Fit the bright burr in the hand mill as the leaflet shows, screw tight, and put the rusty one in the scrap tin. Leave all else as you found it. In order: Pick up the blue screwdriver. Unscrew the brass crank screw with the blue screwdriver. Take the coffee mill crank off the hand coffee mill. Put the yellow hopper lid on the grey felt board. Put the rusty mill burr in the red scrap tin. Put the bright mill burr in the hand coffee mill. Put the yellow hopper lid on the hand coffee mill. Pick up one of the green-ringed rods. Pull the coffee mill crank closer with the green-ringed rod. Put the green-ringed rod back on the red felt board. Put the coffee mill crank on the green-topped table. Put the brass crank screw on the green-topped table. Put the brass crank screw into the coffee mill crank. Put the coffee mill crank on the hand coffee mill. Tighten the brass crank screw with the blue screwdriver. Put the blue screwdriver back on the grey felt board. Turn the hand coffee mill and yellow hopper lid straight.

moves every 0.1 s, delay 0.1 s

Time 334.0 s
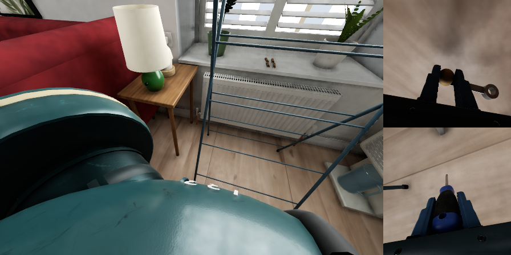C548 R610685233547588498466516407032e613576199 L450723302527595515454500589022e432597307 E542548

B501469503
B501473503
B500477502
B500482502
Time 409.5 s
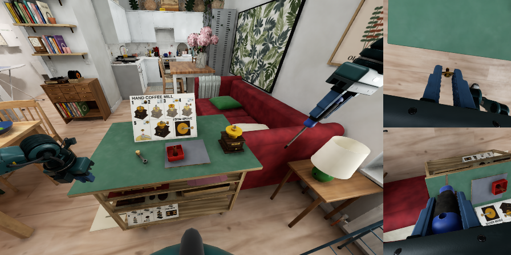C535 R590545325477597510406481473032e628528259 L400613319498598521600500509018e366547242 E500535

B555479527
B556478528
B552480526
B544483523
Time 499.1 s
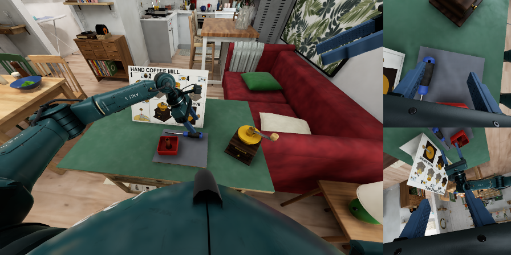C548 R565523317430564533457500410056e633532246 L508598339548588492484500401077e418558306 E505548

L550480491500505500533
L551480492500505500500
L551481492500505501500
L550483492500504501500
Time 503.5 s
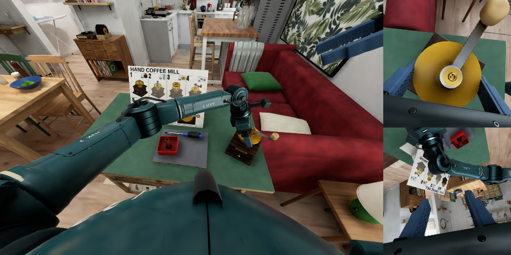C548 R565523317430564533457500410056e633532246 L561608331546588491480500402090e467558307 E505548

L499500501499489500500
L499500501499489500500
L499500500499489500500
L499500500499488500500
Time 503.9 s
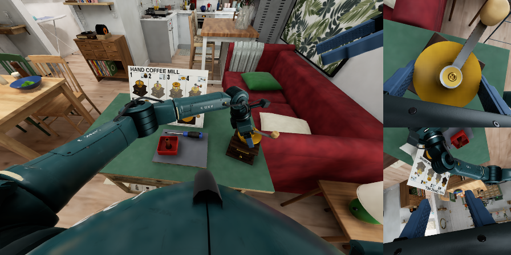C548 R565523317430564533457500410056e633532246 L561608331547588497494500400090e465558307 E505548

L499500500499489500500
L499500500499489500500
L499500500499488500500
L499500500499488500500
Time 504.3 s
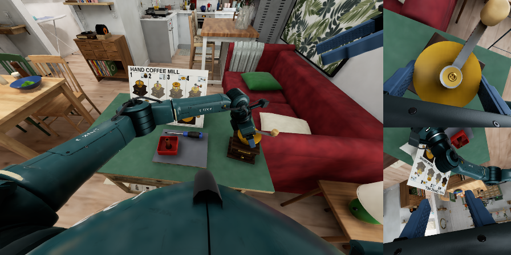C548 R565523317430564533457500410056e633532246 L561608332547588504509500400091e463558308 E505548

L499500500499489500500
L499499500499491500500
L499500500499492500500
L499500500499494500500
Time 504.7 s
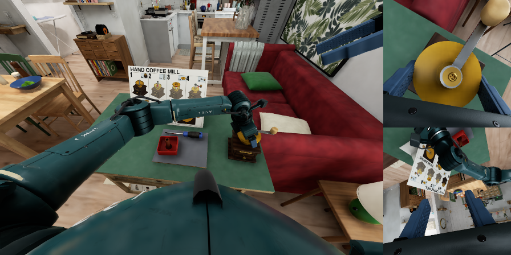C548 R565523317430564533457500410056e633532246 L561608331546588510521500402091e463558308 E505548

hold
hold
L500500499499499500519
hold
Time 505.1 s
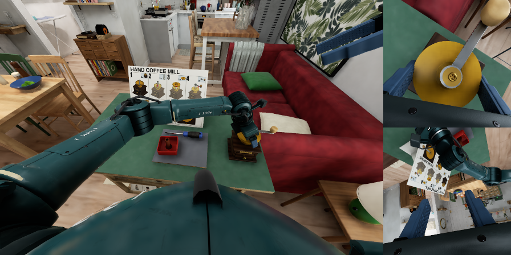C548 R565523317430564533457500410056e633532246 L561608332546588511524500403091e463558308 E505548

hold
hold
L500499500
L500496500
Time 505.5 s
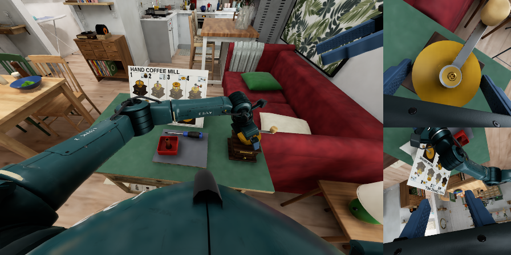C548 R565523317430564533457500410056e633532246 L561608331545588511525500403110e463558308 E505548

L500491500
L500484501
L499478501
L499474500
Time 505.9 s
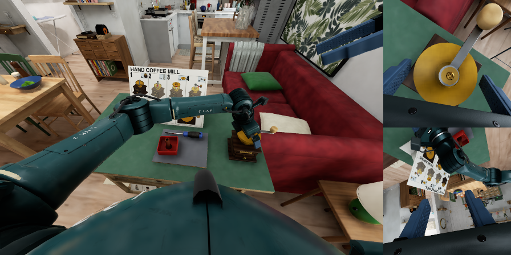C548 R565523317430564533457500410056e633532246 L561604332546588511525499403110e462555309 E505548

L498471499
L492469497
L485469496
L476469493
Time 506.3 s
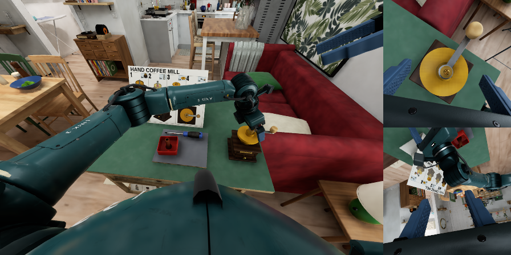C548 R565523317430564533457500410056e633532246 L558591331546588511525500403110e459549311 E505548

L468471490500499500470
L463474487500497500500
L460479484500494500500
L458484481500491500500
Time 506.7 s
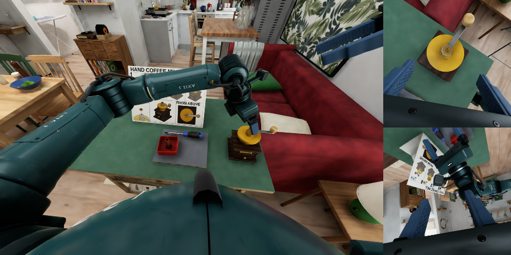C548 R565523317430564533457500410056e633532246 L545579326546588513528500404091e444544313 E505548

L457489479500489499500
L456491478500487499500
L456492478500487499500
L459493479500487500500
